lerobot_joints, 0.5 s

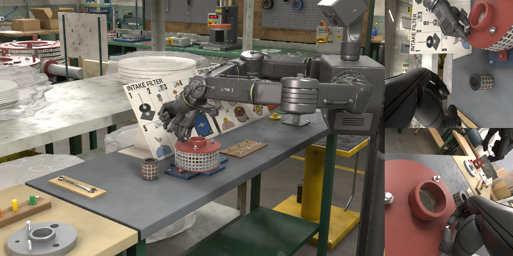R joints 94 14 -104 74 94 -41 -13, 605 53 86, 17 -8 -98, 35 94 -1, 3, tips 14 28 90, 15 51 91, 5 36 61, -8 34 54, -18 33 49. L joints 107 56 -107 93 89 -37 -37, 638 258 183, 52 25 -82, -42 91 0, 11, tips 15 -23 90, 15 -56 92, 6 -37 62, -8 -34 56, -18 -33 50. Torso joints 644. Base. Camera 388 1690 614, 11 -95 -28, -99 -12 1
{"right_j1.pos": 94.1, "right_j2.pos": 14.0, "right_j3.pos": -104.0, "right_j4.pos": 73.6, "right_j5.pos": 94.3, "right_j6.pos": -41.1, "right_j7.pos": -13.0, "right_grip.pos": 3, "right_thumb_x.pos": 14.0, "right_thumb_y.pos": 28.2, "right_thumb_z.pos": 89.5, "right_index_x.pos": 15.1, "right_index_y.pos": 50.8, "right_index_z.pos": 90.9, "right_middle_x.pos": 5.5, "right_middle_y.pos": 36.5, "right_middle_z.pos": 61.1, "right_ring_x.pos": -8.2, "right_ring_y.pos": 34.0, "right_ring_z.pos": 54.2, "right_little_x.pos": -17.6, "right_little_y.pos": 32.8, "right_little_z.pos": 49.1, "left_j1.pos": 106.8, "left_j2.pos": 56.5, "left_j3.pos": -107.4, "left_j4.pos": 93.4, "left_j5.pos": 89.1, "left_j6.pos": -37.4, "left_j7.pos": -36.7, "left_grip.pos": 13, "left_thumb_x.pos": 14.6, "left_thumb_y.pos": -23.3, "left_thumb_z.pos": 90.2, "left_index_x.pos": 14.8, "left_index_y.pos": -56.1, "left_index_z.pos": 91.5, "left_middle_x.pos": 5.5, "left_middle_y.pos": -36.9, "left_middle_z.pos": 61.9, "left_ring_x.pos": -8.4, "left_ring_y.pos": -33.7, "left_ring_z.pos": 55.5, "left_little_x.pos": -18.1, "left_little_y.pos": -32.9, "left_little_z.pos": 49.8, "t1.pos": 643.6, "forward.pos": 0.0, "left.pos": 0.0, "turn_left.pos": 0.0}

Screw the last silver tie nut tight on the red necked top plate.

{"right_j1.pos": 99.8, "right_j2.pos": 6.0, "right_j3.pos": -111.4, "right_j4.pos": 79.4, "right_j5.pos": 63.7, "right_j6.pos": -59.4, "right_j7.pos": 62.8, "right_grip.pos": 1, "right_thumb_x.pos": 15.4, "right_thumb_y.pos": 32.9, "right_thumb_z.pos": 88.1, "right_index_x.pos": 16.0, "right_index_y.pos": 45.1, "right_index_z.pos": 88.2, "right_middle_x.pos": 5.5, "right_middle_y.pos": 36.4, "right_middle_z.pos": 57.9, "right_ring_x.pos": -8.2, "right_ring_y.pos": 34.9, "right_ring_z.pos": 50.9, "right_little_x.pos": -18.1, "right_little_y.pos": 33.8, "right_little_z.pos": 47.0, "left_j1.pos": 106.9, "left_j2.pos": 56.4, "left_j3.pos": -107.6, "left_j4.pos": 93.3, "left_j5.pos": 89.2, "left_j6.pos": -37.4, "left_j7.pos": -36.7, "left_grip.pos": 13, "left_thumb_x.pos": 14.6, "left_thumb_y.pos": -23.4, "left_thumb_z.pos": 90.2, "left_index_x.pos": 14.0, "left_index_y.pos": -56.7, "left_index_z.pos": 91.5, "left_middle_x.pos": 5.5, "left_middle_y.pos": -36.9, "left_middle_z.pos": 62.0, "left_ring_x.pos": -8.5, "left_ring_y.pos": -33.7, "left_ring_z.pos": 55.0, "left_little_x.pos": -17.9, "left_little_y.pos": -32.9, "left_little_z.pos": 49.8, "t1.pos": 643.2, "forward.pos": 0.0, "left.pos": 0.0, "turn_left.pos": 0.0}
